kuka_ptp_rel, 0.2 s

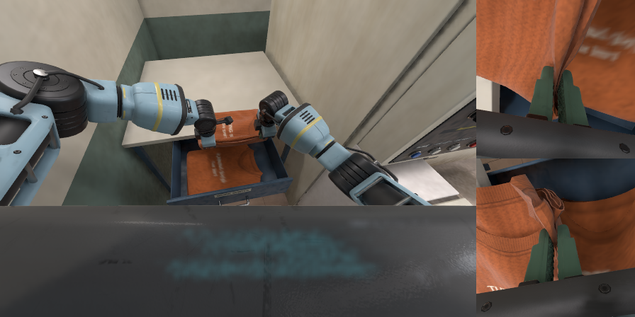R joints 63 11 -51 67 -143 85 -62, 598 -104 189, 29 5 -96, -94 -19 -29, 6. L joints 102 17 -123 82 78 -56 -6, 548 119 190, 29 7 -95, -94 -17 -30, 7. Torso joints 511. Base. Head 0 54. Camera 95 -1 713, 58 0 -81, 0 -100 0

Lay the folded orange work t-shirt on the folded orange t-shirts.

R: PTP_REL {A1 -0.60, A2 -0.77, A3 -0.77, A4 1.36, A5 -0.68, A6 0.58, A7 1.91}
R: GRIP(4.0)
L: PTP_REL {A1 0.50, A2 1.73, A3 -0.75, A4 2.67, A5 -1.25, A6 -0.58, A7 1.50}
L: GRIP(4.6)
